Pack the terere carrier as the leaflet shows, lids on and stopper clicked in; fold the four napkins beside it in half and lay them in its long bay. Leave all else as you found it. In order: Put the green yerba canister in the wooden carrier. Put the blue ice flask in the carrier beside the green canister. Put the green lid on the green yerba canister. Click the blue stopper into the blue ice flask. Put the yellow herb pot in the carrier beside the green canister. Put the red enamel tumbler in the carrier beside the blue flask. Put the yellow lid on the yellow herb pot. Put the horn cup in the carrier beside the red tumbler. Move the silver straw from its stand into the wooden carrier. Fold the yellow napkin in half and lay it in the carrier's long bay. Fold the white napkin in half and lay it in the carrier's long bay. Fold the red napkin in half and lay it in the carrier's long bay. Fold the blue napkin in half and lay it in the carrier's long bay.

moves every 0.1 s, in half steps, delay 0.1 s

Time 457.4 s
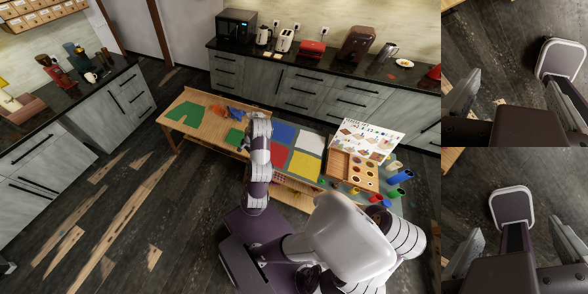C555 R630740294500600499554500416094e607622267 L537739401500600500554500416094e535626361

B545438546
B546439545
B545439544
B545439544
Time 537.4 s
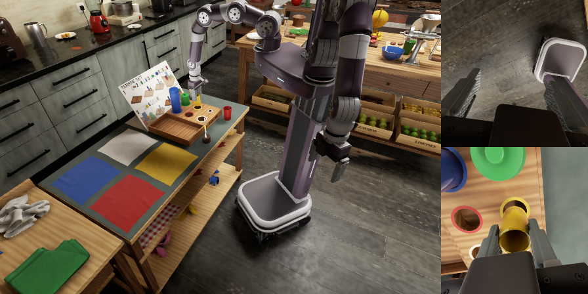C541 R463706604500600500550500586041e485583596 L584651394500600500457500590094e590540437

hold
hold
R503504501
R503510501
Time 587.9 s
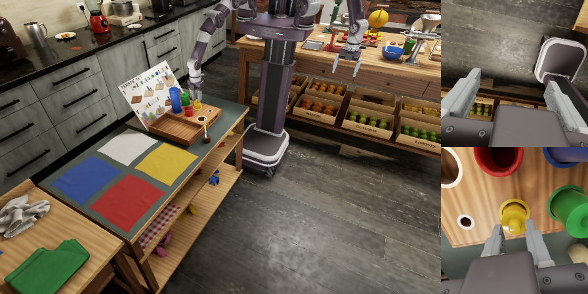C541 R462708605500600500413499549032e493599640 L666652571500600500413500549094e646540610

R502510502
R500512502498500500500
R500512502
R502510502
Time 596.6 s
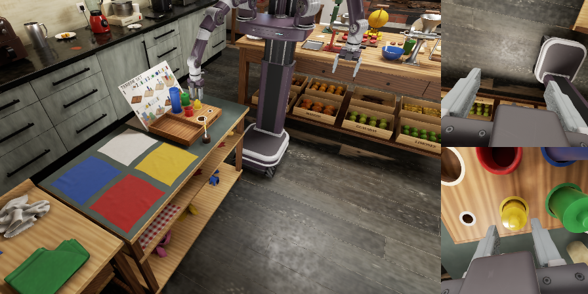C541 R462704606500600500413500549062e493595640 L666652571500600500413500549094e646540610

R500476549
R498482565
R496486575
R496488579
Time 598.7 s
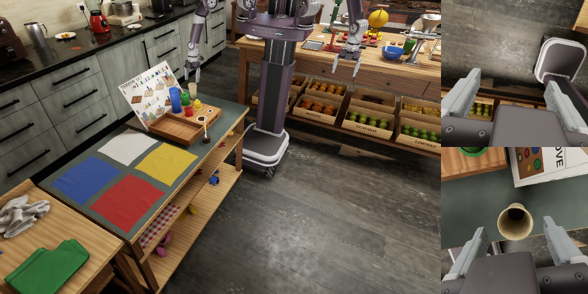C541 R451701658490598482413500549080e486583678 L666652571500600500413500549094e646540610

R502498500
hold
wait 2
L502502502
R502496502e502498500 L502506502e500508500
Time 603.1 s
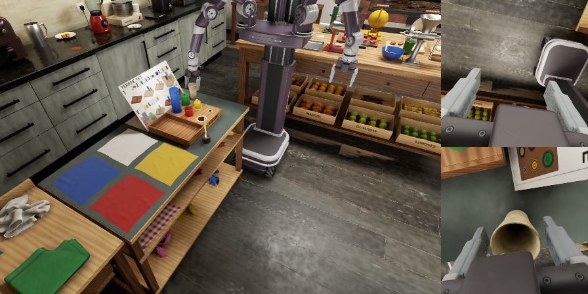C541 R450716657490598482413501549080e485597677 L666666571500600500413500549094e646555610

R502498502500500500494
hold
R500498500500500500494
R500498500
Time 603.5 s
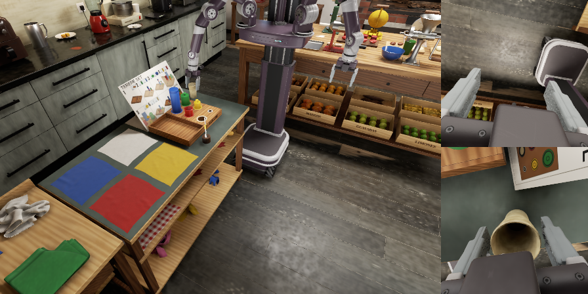C541 R450716657490598482413501549068e485597677 L666666571500600500413500549094e646555610

R502498502500500500494
R502498502
R500498500500500500494
hold
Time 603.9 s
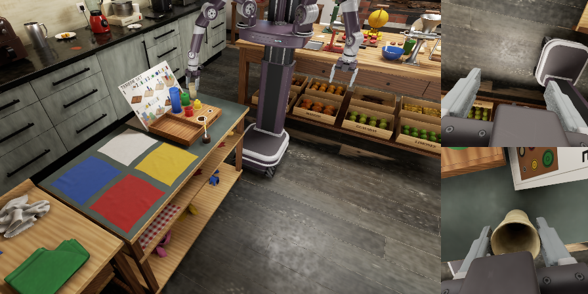C541 R450716657490598482413500549059e485597677 L666666571500600500413500549094e646555610

R502498502500500500494
hold
hold
R500498500
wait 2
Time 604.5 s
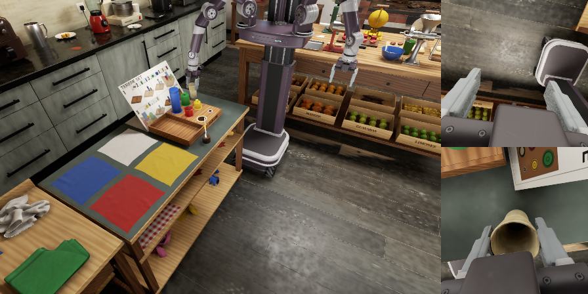C541 R450716657490598482413500549058e485597677 L666666571500600500413500549094e646555610

hold
R502488502
R502474502
R502458498
R509450496
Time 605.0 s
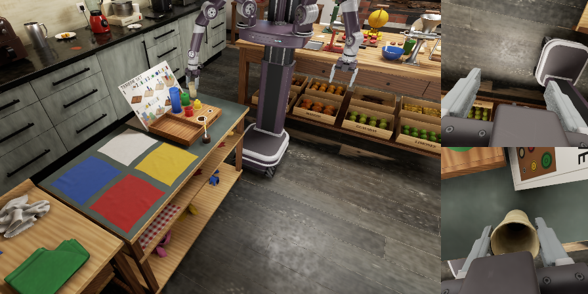C541 R450713657490598482413500549058e485595677 L666666571500600500413500549094e646555610

R524452485
R540458474
R553464464
R558468457
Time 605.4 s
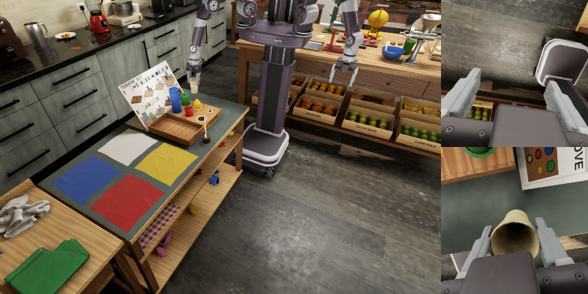C541 R454704653490598482413500550058e489585675 L666666571500600500413500549094e646555610

R557474453498500500500
R554482446
R551488441
R550494437
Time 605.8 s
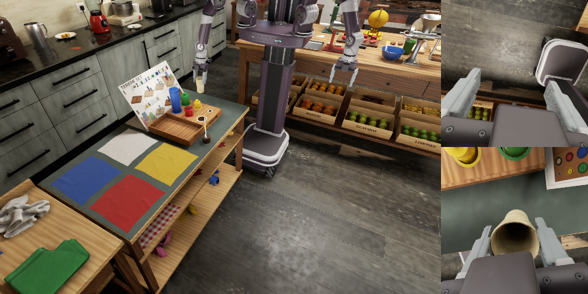C541 R466699643489598482413500550058e497579669 L666666571500600500413500549094e646555610

R548496437
R548496437
R547494434
R549496435
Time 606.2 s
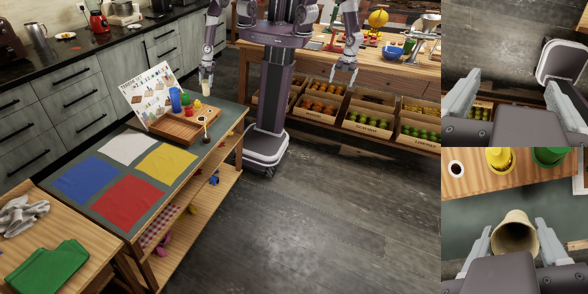C541 R476698630489598482413500550058e502577658 L666666571500600500413500549094e646555610

R546496436
R540496437
R522498437
R503498437
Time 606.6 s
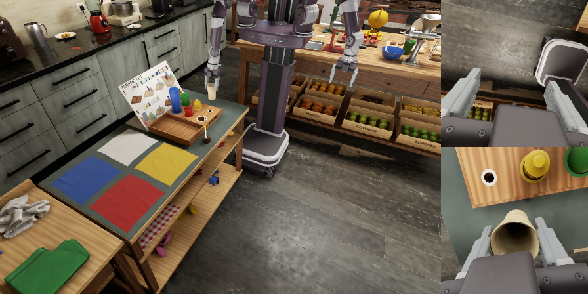C541 R486697616489598482413500550058e506575646 L666666571500600500413500549094e646555610

R489500445
R483500455
R480498459
R481498463
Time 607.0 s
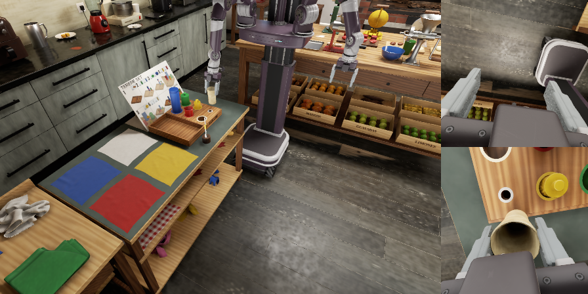C541 R485697604490598482413500550058e504576635 L666666571500600500413500549094e646555610

R485500466
R485498466
R483498466
R477498454
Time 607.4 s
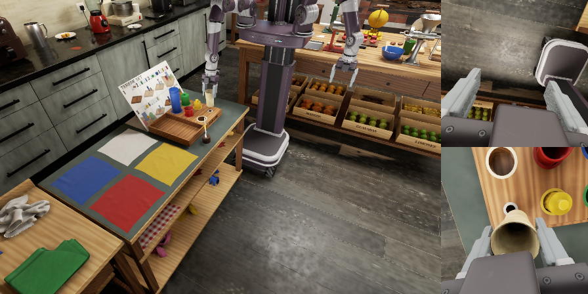C541 R482698597490598481413501549058e502577631 L666666571500600500413500549094e646555610

R473498445
R472498441
R472500439
R472500439
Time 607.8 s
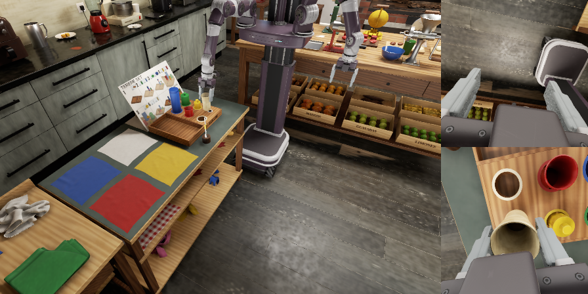C541 R476698586490598482413500550058e502584629 L666666571500600500413500549094e646555610

R474500441
R479498453
R485498466
R491498484
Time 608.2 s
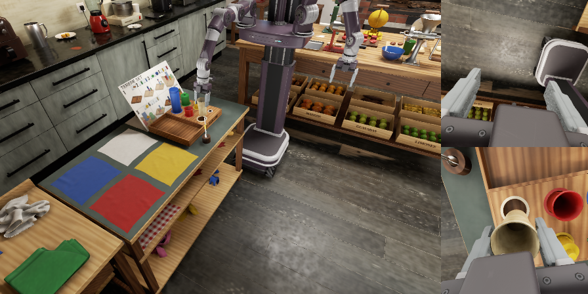C541 R471699573490598482413500550058e503595627 L666666571500600500413500549094e646554610

R497498495
hold
hold
R500502502
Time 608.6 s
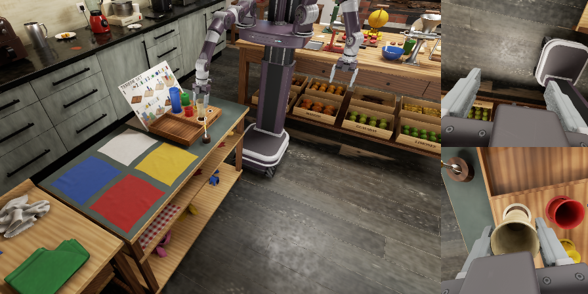C541 R470699571489598482413500550058e503597627 L666666571500600500413500549094e646554610

R500508502
R499514504
R499518504
R500520502
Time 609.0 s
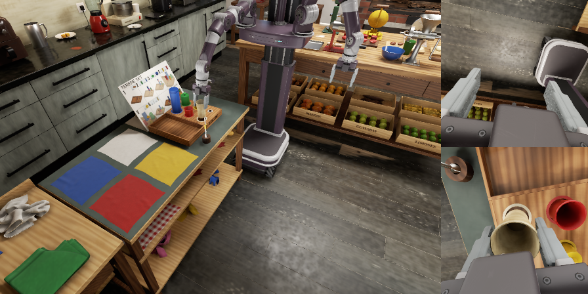C541 R470701571490598482413500550058e503600627 L666666571500600500413500549094e646555610

R500520502
R502520502
R500518502
R501520504
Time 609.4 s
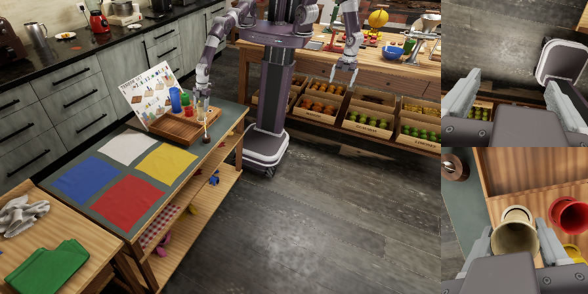C541 R470705571490598482413500550058e503605628 L666666571500600500413500549094e646555610

R499520504
R500520502
R500518502
R502516502
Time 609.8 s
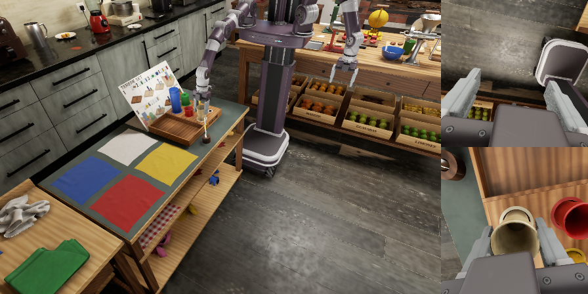C541 R470710571490598482413500550058e503611629 L666666571500600500413500549094e646555610

R500512502
hold
hold
R501498504
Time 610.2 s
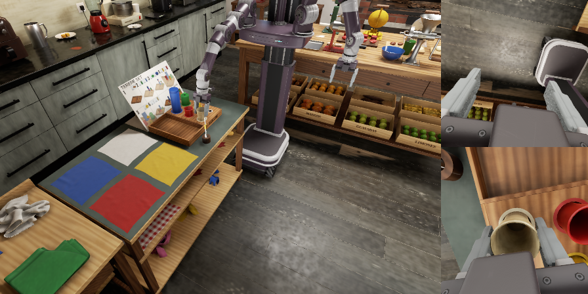C541 R470713571490598482413500550058e504615629 L666666571500600500413500549094e646555610

hold
hold
R500498502500500500514
hold
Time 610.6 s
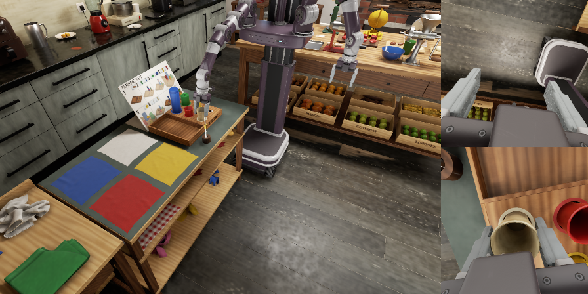C541 R470713571489598482413500550058e504614629 L666666571500600500413500549094e646555610

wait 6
R499498504
hold
hold
hold
R501488504
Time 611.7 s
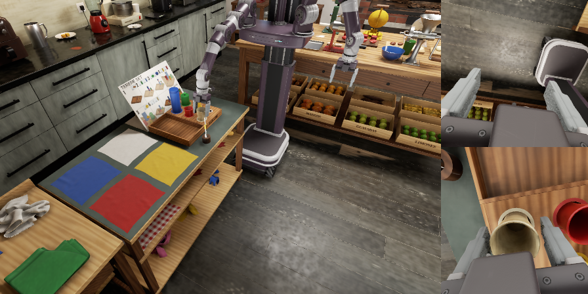C541 R470713571489598482413500550072e504615629 L666666571500600500413500549094e646555610

R501476504
R501460506
R502452509
R504450511
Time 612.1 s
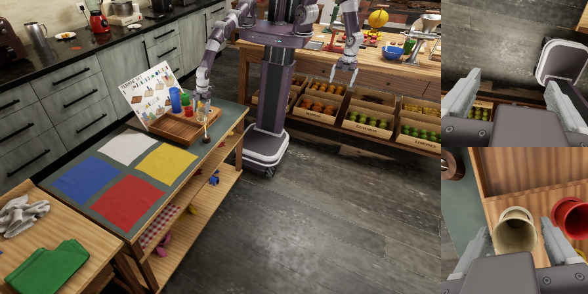C541 R470709571489598482413500550072e503608628 L666666571500600500413500549094e646555610

R506452518500500498494
R509456533
R514460548500500500494
R520466561
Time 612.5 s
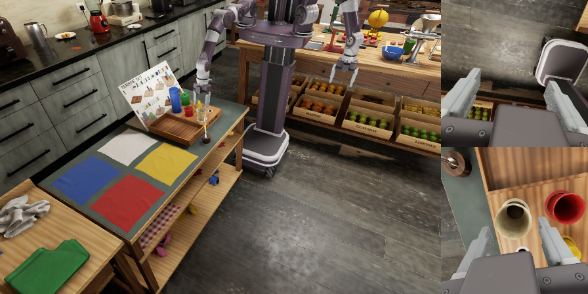C541 R471699575490598481413500550066e502593628 L666666571500600500413500549094e646555610

R522468570502500498494
R523470572502500498500
R523470572502500498494
R523470572
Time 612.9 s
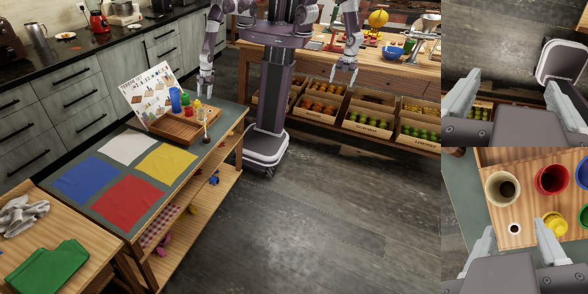C541 R476692588490598481413500550056e502577631 L666666571500600500413500549094e646555610

R523470574
R523474574
R523476574502500498500
R524482581505498495500
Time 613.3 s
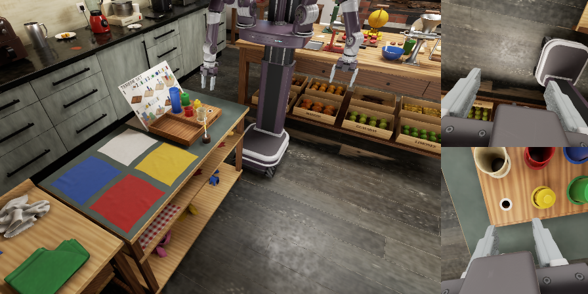C541 R481686603490598482413500550050e502565636 L666666571500600500413500549094e646555610

R525486585508498493500
R527490585509500494500
R525492585511500494500
R525494583512500492500
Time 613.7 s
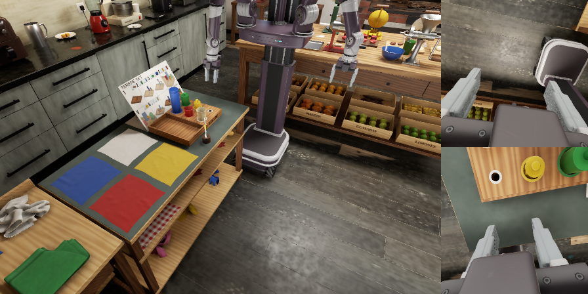C541 R486682619493599487413500549050e503559644 L666666571500600500413500549094e646555610

R525494583512500492500
R525492583511500494500
R523492583511500494500
R520494568509500494500
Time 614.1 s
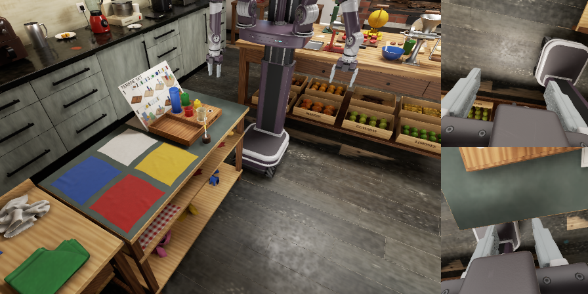C541 R491681636497600494413500549050e503555650 L666666571500600500413500549094e646555609

R514496550507500495500
R508498528
R504500511
hold
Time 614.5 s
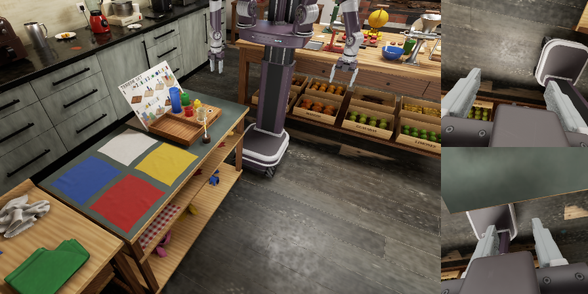C541 R494679646500600499413501549050e501553654 L666666571500600500413500549094e646555610

hold
hold
hold
B500503500
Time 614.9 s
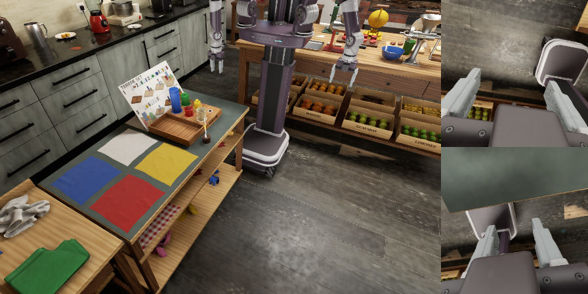C541 R494680646500600499413500549050e501553654 L666666571500600500413500549094e646555610

B500511500
B500523500
B499535500
B499546500
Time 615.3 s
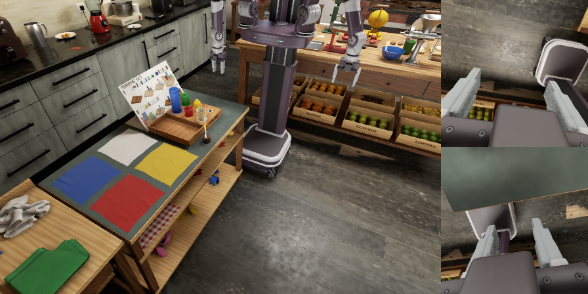C541 R499680644501600499413501549050e505553651 L670665569501600500413501549094e650555607

B499555500
B499561500
B499564500
B499565500
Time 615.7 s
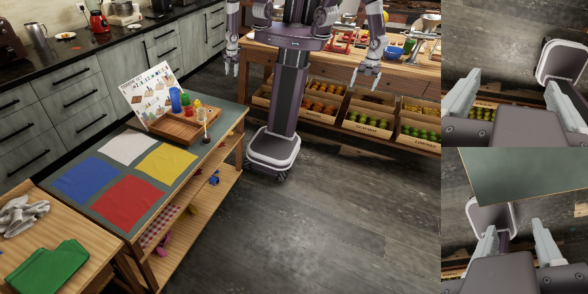C541 R521680632500600500413500549050e525553641 L692666557500600500413500548094e669555597

B499563500
B499558500
B499552500
B499543500
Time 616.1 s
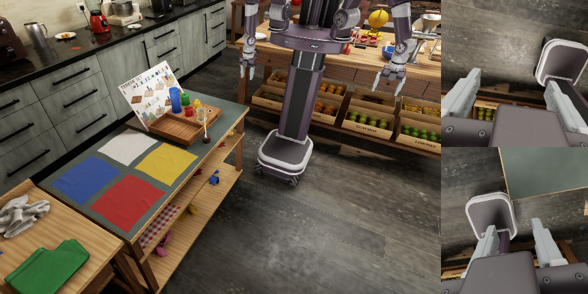C541 R544679619500600500413500549050e548553628 L716666544500600500413500549094e693555584

B499532500
B500520500
B501509499
B505504496
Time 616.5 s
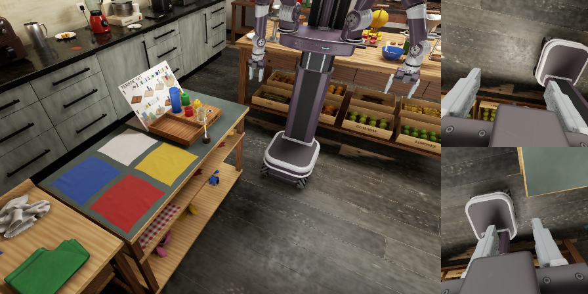C541 R555679613500600500413500549050e560553622 L726666538500600500413500549094e705554578

B514506490
B524511482
B533515475
B541519469
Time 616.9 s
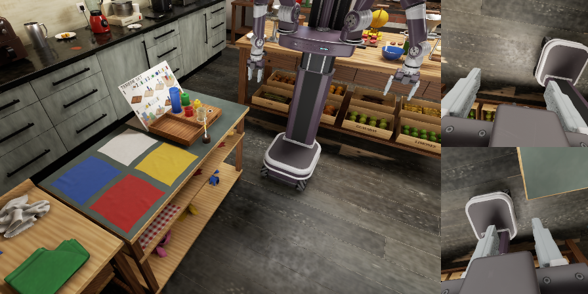C541 R552679611500600499415501553050e560553618 L720665529500600500415501552094e703555570

B549523464
B555525460
B559526456
B562528454
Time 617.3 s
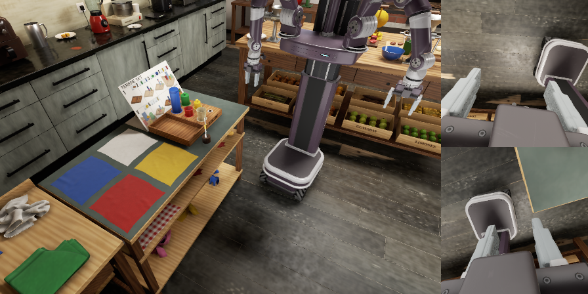C541 R546679598500600499421500562050e554553606 L704666498500600500421500561094e692555543

B563529453
B563528454
B561527455
B558526457
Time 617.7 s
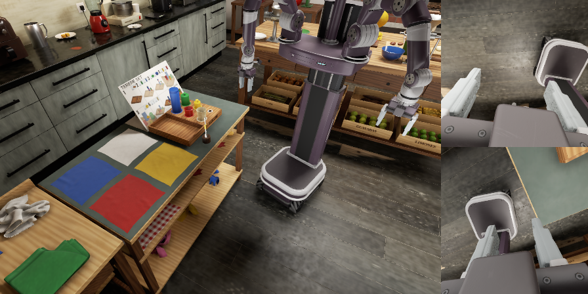C541 R535679583500600500430500572050e545553591 L679666463500600500430500571094e673555510

B552524461
B546521466
B538517471
B530514478
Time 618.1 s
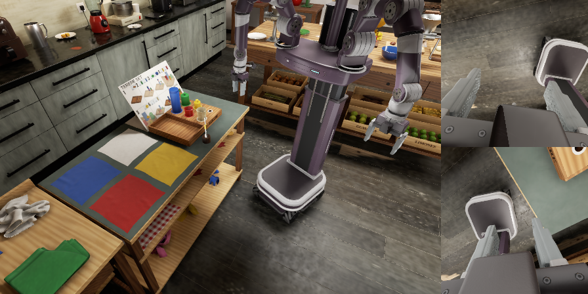C541 R525680573500600500439500579050e536553579 L655666438501600500438500579094e653554484

B520510485
B510505492
B504503495
B504505492
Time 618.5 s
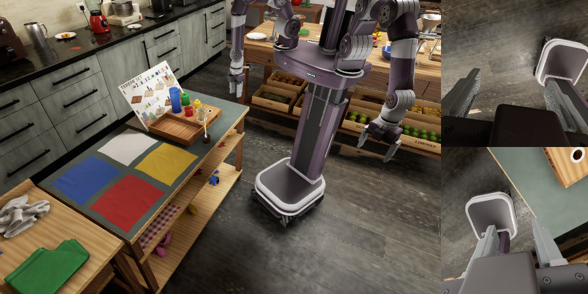C541 R522680570500600500442500582050e532553575 L646666429501600500441500581094e644554474

B507510483
B511516474
B515522465
B519527457
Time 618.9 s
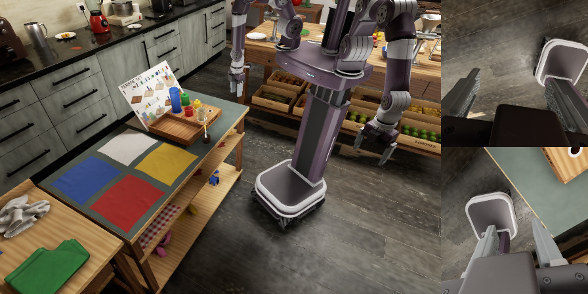C541 R522680571500600499447501585050e532553574 L638665424500600500446500584094e640555468

B523531449
B526535442
B529538436
B532541430
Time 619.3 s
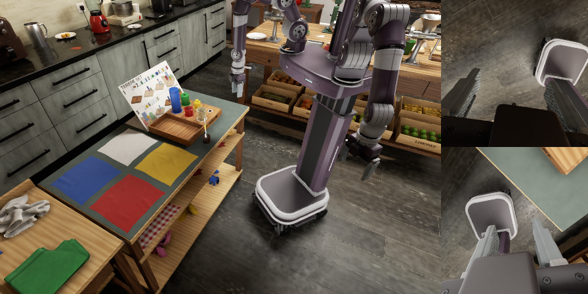C541 R524680570500600499461501592050e533553572 L615666406500600500460500592094e625555451

B535544425
B537547421
B538548419
B538549417
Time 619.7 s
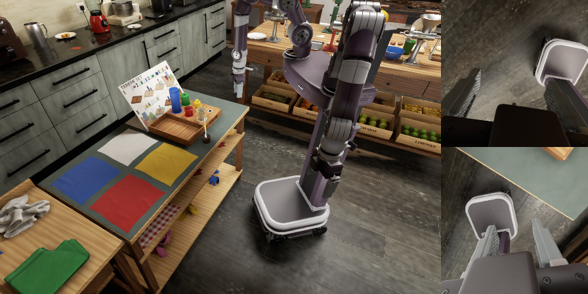C541 R525679569500600499482500598050e535553569 L577666389500600500481500598094e598555431

B539550416
B539550415
B539549416
B538548419
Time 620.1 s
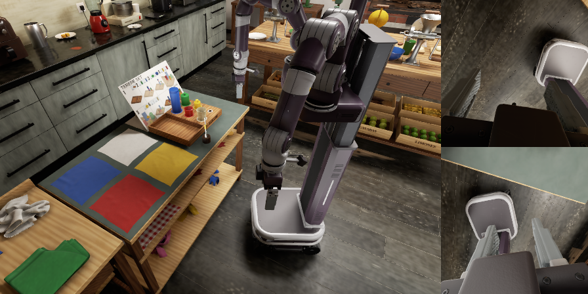C541 R526679567500600500507500600050e536553565 L532666380500600500506500600094e563555416

B537546422
B535544425
B532542430
B529539436
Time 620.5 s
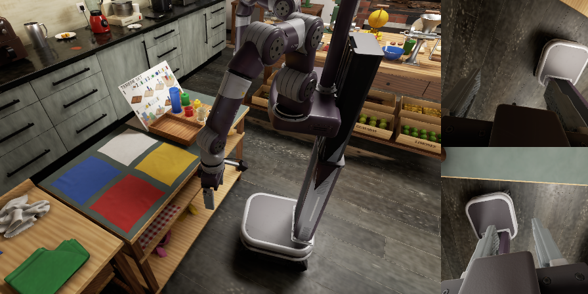C541 R527680565500600500530500596050e536553561 L490666382500600500529500596094e528555410

B526534442
B523530449
B519526457
B515522465
